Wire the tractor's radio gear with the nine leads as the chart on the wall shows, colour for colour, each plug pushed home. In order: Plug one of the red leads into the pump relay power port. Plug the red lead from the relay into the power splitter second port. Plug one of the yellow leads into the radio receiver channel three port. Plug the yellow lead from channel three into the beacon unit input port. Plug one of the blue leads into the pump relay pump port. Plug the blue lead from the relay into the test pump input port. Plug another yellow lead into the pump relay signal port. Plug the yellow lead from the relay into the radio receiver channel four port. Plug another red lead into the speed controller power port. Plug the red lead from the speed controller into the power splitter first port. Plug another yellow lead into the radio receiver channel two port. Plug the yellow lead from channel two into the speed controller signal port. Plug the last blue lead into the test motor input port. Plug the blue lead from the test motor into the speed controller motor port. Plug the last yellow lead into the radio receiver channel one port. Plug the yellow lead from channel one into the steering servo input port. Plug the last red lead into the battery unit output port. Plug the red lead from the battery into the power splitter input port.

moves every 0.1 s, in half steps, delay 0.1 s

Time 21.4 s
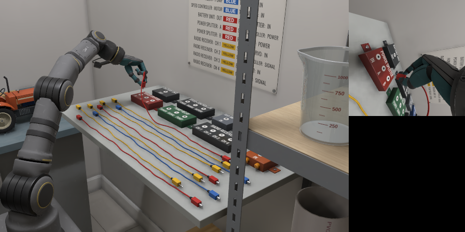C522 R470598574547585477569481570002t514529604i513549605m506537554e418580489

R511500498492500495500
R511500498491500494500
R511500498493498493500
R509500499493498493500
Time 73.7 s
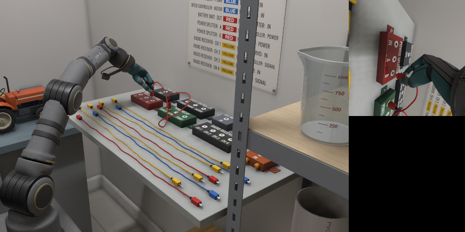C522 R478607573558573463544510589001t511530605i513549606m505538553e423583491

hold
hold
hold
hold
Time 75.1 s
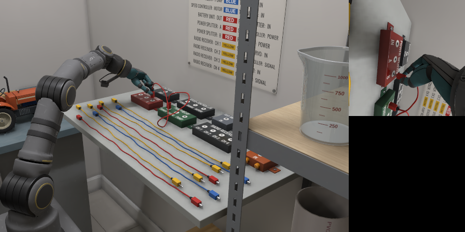C522 R478608573565569468545499589001t511530605i513549606m505538553e420579487

R502508499
hold
hold
hold
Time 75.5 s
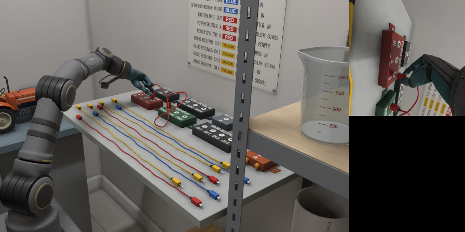C522 R477609573565569468545499589000t511530605i513549606m505538553e420579487

hold
Rt505517494i503484494
Rt505519493i503483493
R501506497t506526488i505475487
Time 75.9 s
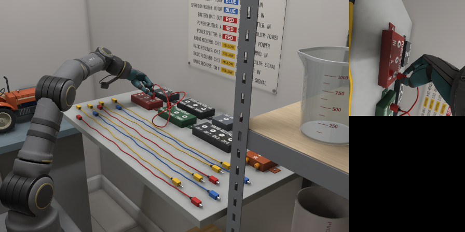C522 R478609573565569468545499589000t511530605i514549606m505538553e420579487

R499510498t505528487i504473486
R499514498t506528487
R501518497
R501522494
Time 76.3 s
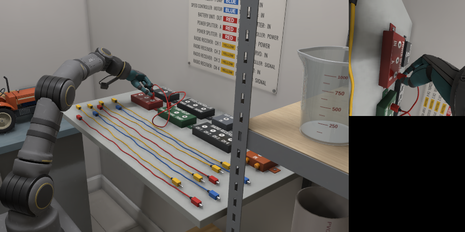C522 R477610573566569469545498590000t510531604i514549606m505538553e420579487

R501524494
R503524493
R504522495
hold
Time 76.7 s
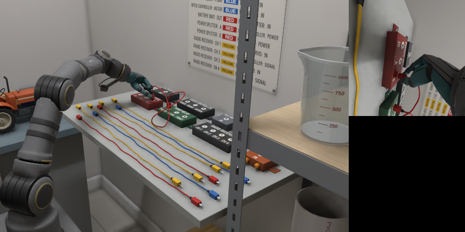C522 R477612573566568469544498590000t509532604i513550606m505538553e419578486

Rt507526488
R504518495
hold
hold
hold
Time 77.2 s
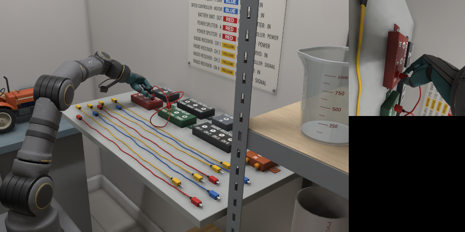C522 R477612573566568469544497590000t507533604i513551606m505538553e419578486

hold
R503508498498500501500t506518492i504479491
R503500498500500500500t502505498i501493498
Rt500499500i500501500
Rt500499500i500501500
Rt500499500i500502500
R503498498t500498500i500502500
R497488499t502493500i500505499m500500502
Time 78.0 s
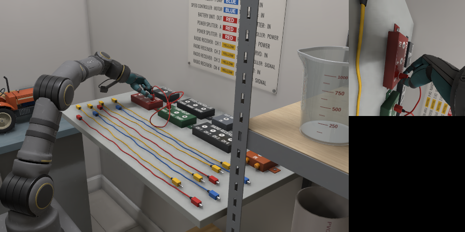C522 R477612573566568469544497590002t507531604i513554606m505538553e419578486

R491474504501500502500t504493500i500504499
R478452510505502508500i500501499m500499506
R467436515514504517500t503497501i500499500m500500503
R458434516524508530500i500498500m500500502
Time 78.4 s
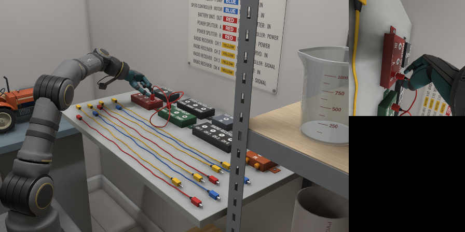C522 R474607574564571470545497589010t511524604i513557605m505537557e419579487

R455442515533510540500t502500500m500499503
R457458514541514548500t501500500
R460474512543514551500m500499503
R460486512542514554500m500500502
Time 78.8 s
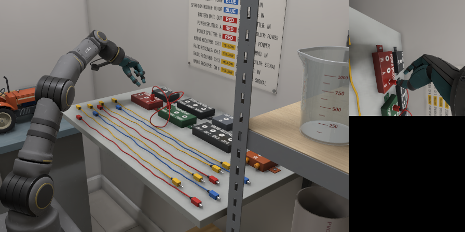C522 R466598577543588482552491585010t512524604i513556605m505536560e420579487

R462492511542514554500
R462496511544514553500
R462500508544514553500m500501501
R462508508544514553500
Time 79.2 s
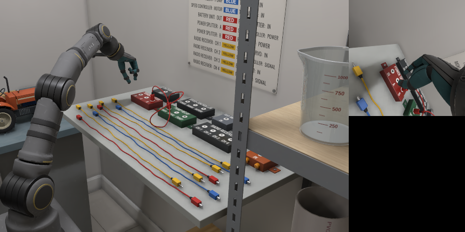C522 R458598580513599504562489577010t512523604i513556605m505536561e421576481

R462520508542514554500
R461540509542514554500
R461556509542514554500
R462574508544514553500
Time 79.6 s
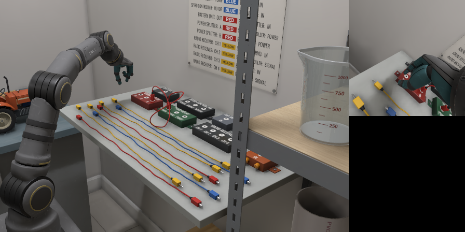C522 R450602582483594529572492569010t512523604i513556605m505536562e420571473

R468582506543514551500
R479578501536512544500
R490566499527510535500
R496546498516506521500
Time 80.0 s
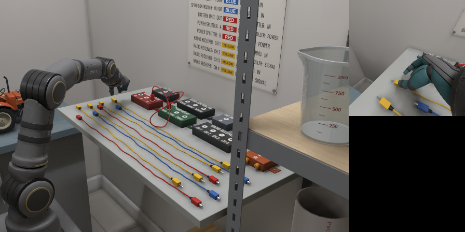C522 R443615584461576552578498562010t512523604i513556605m505536562e419570468

R501530497
hold
R502506499
hold
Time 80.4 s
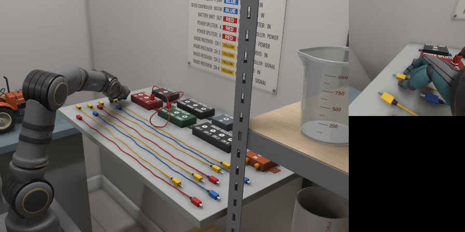C522 R443620584457571556580500560010t513523604i513556605m505536562e421570468

hold
R499502503t500503500i500497500
Rt499505500i500495500
R499502503i500495500
Rt499505500i500494500
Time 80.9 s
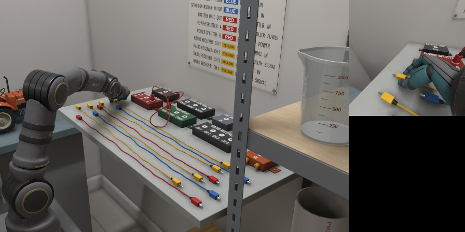C522 R443620584457571556580500560006t513526605i513553606m505536562e421570468

Rt499505500i500494500
Rt499505500i501494500
R502494499t500504498i501495498
R504480495t500510496i502490496m500500498
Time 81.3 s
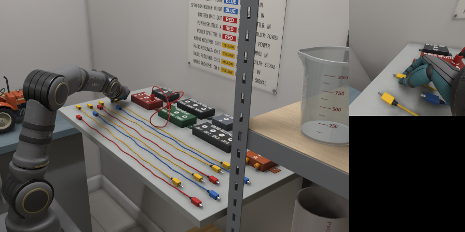C522 R443620584457571556580500560002t514528605i513550607m505536562e421570468

R510456486492500495500t501515494i503485493m500500497
R518432476487500492500t501511496i502490496
R528412463479502485500t500506498i500494498m500500497
R540402448475502483500m500500497
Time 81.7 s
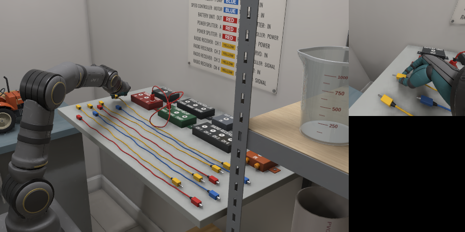C522 R445612582460575553580500561001t513529604i515549605m505537559e418569466

R551402431471504481500t501506498
R560412420469504482500t501508498i501492498m500500497
R564426415469504482500t502510497i502490497
R566442411469504482500t502511497i502489496m500500498
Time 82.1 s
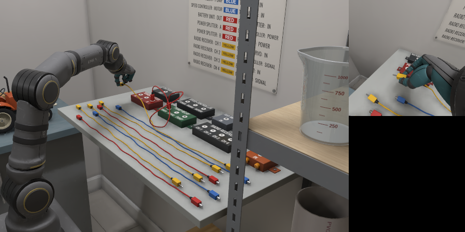C522 R454597570470587540581502559001t513529604i513549606m505537556e416568463

R568458410469502482500t501512496i502488495m500500498
R568472410469502482500t501514495i502486494
R569484412469502482500t501515495m500501498
R569494412469504482500t502515495
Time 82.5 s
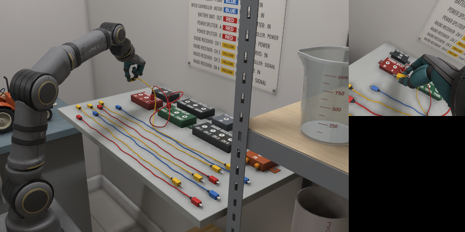C522 R466590554480595524582503557001t513529604i513548605m505537554e416568461

R569498412469504482500
R570498414468504480500
R570498414468502480500
R571500415469502482500
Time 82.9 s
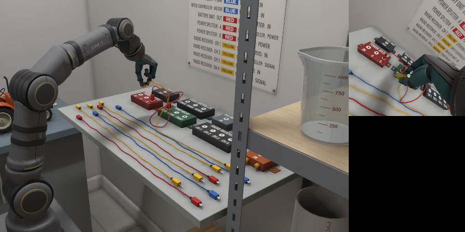C522 R478589539492599506584503554001t514529604i513548605m505538553e416567460

R571500415469502482500
R571500415471504481500
R572500417471504481500
R575500418471504481500
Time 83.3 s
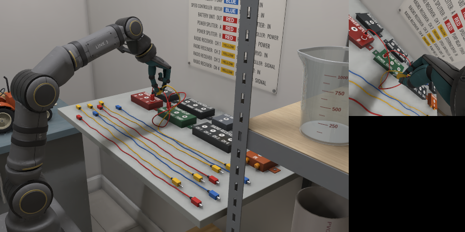C522 R491589523503599489585504552001t514529604i513548605m505538553e417567459

R577502421469504482500
R578502423469504482500
R582502425469504482500
R586506430468502480500
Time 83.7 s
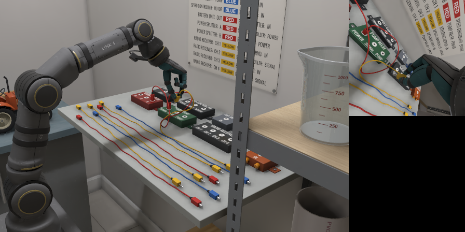C522 R504589509513595471587503550001t514529604i513548605m505538553e420568460

R592516440470502479500
R596530454470502479500
R595546477471504481500e553520518
R584562498471504481500
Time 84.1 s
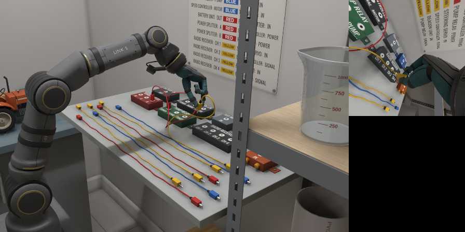C522 R520592499523586454588502548001t514529604i513548605m505538553e427570462

R568568513472502483500
R549566520474502481500
R529550519480502487500
R515536512486500490500
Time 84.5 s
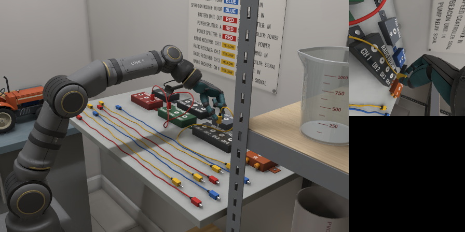C522 R532603500530574440589501546001t514529604i513548605m505538553e434574467

Rt501512496i502489496
Rt501508498i501493498
R500502500t501506498i501494498
hold
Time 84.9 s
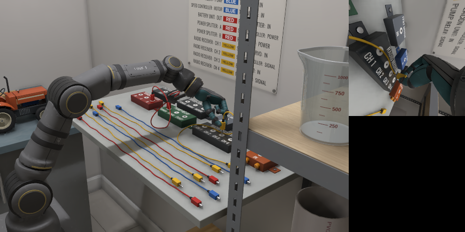C522 R533606501533571437589500546002t514529604i513549605m505538553e434575468

Rm500500501
hold
hold
R500498500499500498500t500508498i501492498
R500498500496500498500t501512496i502489496
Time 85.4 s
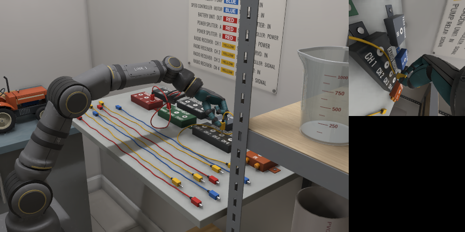C522 R533606501533571437589500546002t514529604i513549605m505538554e434575468

R500502500i502488496m500500499
R500508500t501512496i502487495
R504508502
R508504505
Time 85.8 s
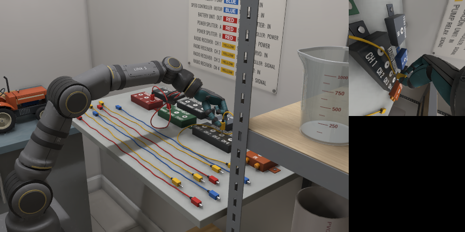C522 R533607501533569436589500546001t514529604i513549605m505538553e434575468

R509500506
R509498506
R504500502
R498500497
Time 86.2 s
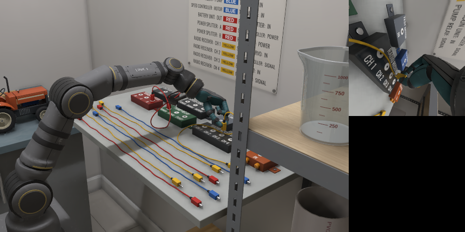C522 R534607502533569436589500546001t514529604i513549605m505538553e435576469

R493500493
R490500492
R494506494
R498510497
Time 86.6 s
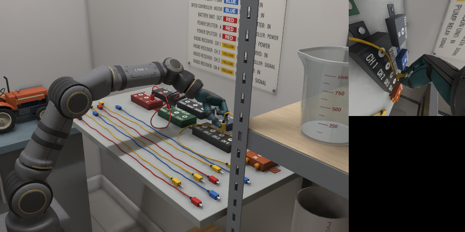C522 R533607501534569436589500546001t514529604i513549605m505538553e434575468

hold
R500506500
Rt501514496i502487495
Rt502516494i503484493
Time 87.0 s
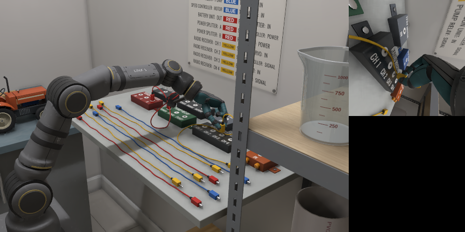C522 R533609501534569436589499546001t514529604i513549605m505538553e434574468

Rt502519493i504481492
Rt502522490i504478489
R502506499t503525489i505476488
R501510497t503526488i505475487
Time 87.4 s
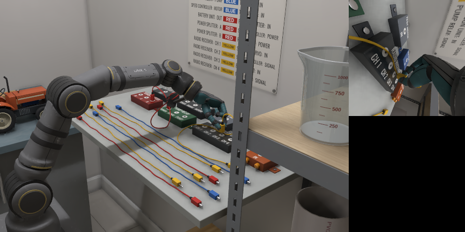C522 R533609501534569436589499546000t514530604i513548605m505538553e434574468

R501516497t503525488
R498520497
R499524496
R499526496
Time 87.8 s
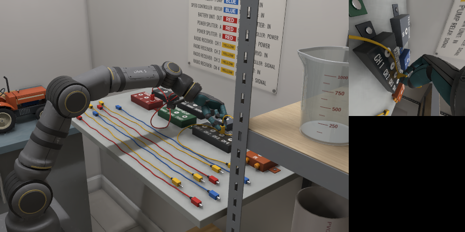C522 R533610501534569436589499546000t513531604i513549605m505538553e433574468

R499528496
R501526494t506523490
hold
R501518494499502503500
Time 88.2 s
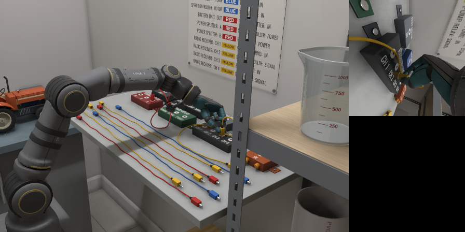C522 R532612501535569436589498546000t511532603i513550606m505538553e433574468

Rt505523489
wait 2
R502508496t503512496i503485495
R503500498500500500500t501500500i500499500
Rt501499500i500501500
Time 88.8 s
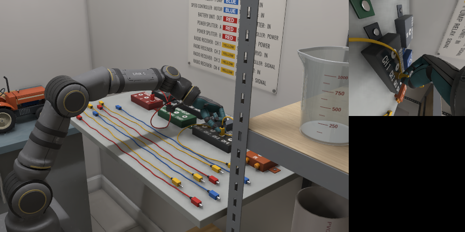C522 R532612501534569436589499546000t510532603i513551606m505538553e433574468

R503500498t500498500
Rt501498500i500502500
R502498499t500498500i499502500
R499488503t501495500i499504499m500499503
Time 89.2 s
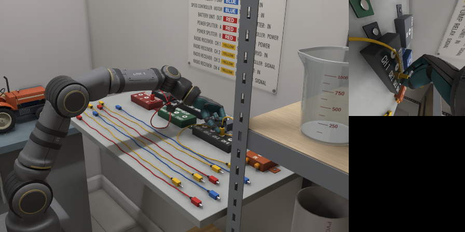C522 R532612501534569436589498546004t510529604i513553606m505538553e433574468

R496474505t502495500i500502499m500498504
R492454503500496500500t502496501m500499507
R490438492500492500500m500500505
R493436464501488502500
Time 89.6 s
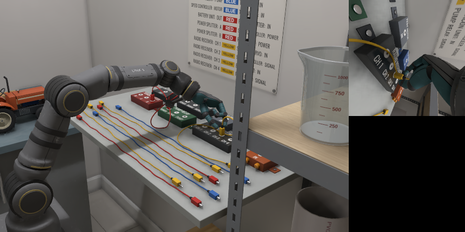C522 R531606501536569437588498548009t512524604i513556605m505536559e432573467

R500446433501484502500m500500502
R505472406501480502500m500500502
R509498389501480502500
R513528381501478502500m500500502
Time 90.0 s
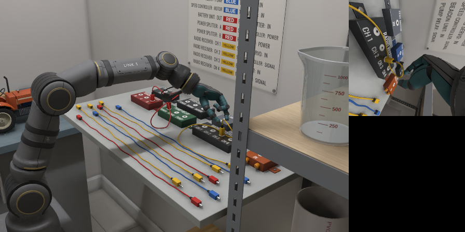C522 R532600488542570441582499557010t512524605i513556605m505536561e425569459

R515550383501478502500
R515568395499478503500
R513576410499480503500
R510574439501484502500
